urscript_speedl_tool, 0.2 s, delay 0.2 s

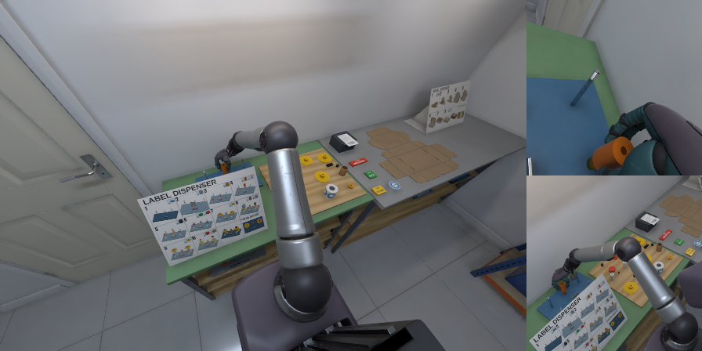R -208 689 664, 0 100 -1, -94 1 35, 25, tips 15 26 124, 24 66 125, 6 66 125, -10 43 56, -22 41 51. Base. Camera 763, 0 75 67, 100 0 0

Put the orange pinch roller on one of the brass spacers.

speedl(in_tool([-0.001, -0.001, 0.004, 0.00, 0.00, 0.00]), a=5)
rq_move(229)
set_thumb([0.000, 0.000, 0.000])
set_index([0.000, 0.000, 0.000])
set_middle([0.000, 0.000, 0.000])
set_ring([0.000, 0.000, 0.000])
set_little([0.000, 0.000, 0.000])
set_base([0.000, 0.000, 0.00])
